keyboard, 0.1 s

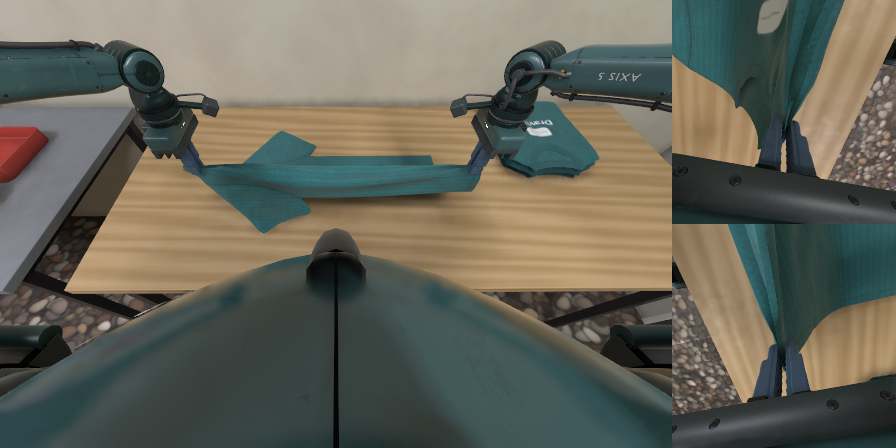R 308 412 415, 0 100 -1, -1 1 100, 7. L -312 411 415, 0 100 -1, -1 -1 -100, 7. Base. Head 0 57. Camera 1418, 0 84 54, 100 0 0

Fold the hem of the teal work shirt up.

R> r3 s1 L> r3 s1
